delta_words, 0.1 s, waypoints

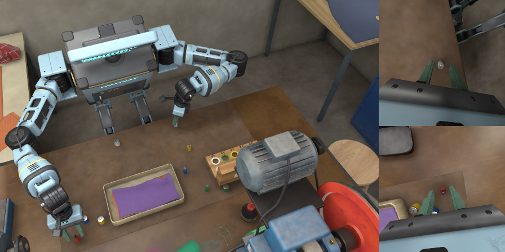R -432 1185 440, 10 97 -24, -93 0 -36, 37. L -81 1186 989, -25 97 4, 14 0 99, 38. Base. Camera 1239, -1 78 62, 100 1 0

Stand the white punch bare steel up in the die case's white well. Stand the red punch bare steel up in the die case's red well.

R left 1 down 7 tipaway 0 open 1 L down 7 near 1 tipaway 0 B500500500
